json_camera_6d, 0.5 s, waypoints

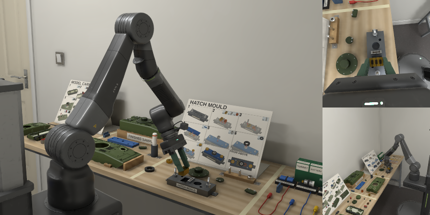R 87 232 1307, 40 91 -7, -56 18 -81, 39. Base. Camera 593, 2 -97 -22
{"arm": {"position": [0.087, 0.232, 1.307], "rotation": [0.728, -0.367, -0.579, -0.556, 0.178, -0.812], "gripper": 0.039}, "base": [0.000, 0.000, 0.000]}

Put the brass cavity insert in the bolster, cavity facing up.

{"arm": {"position": [0.086, 0.236, 1.308], "rotation": [0.730, -0.358, -0.583, -0.564, 0.167, -0.809], "gripper": 0.029}, "base": [0.000, 0.000, 0.000]}
